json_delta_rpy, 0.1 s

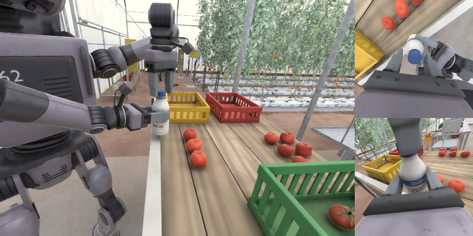R 340 277 150, 23 97 -11, 97 -23 0, 59. L 342 280 225, 0 0 -100, -5 -100 0, 56. Camera 700 -90 356, -56 72 -40, 78 63 4

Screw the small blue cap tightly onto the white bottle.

{"right": {"grip": 0.57}, "left": {"position": {"x": -1.6, "y": -1.2, "z": 0.0}, "grip": 0.17}}
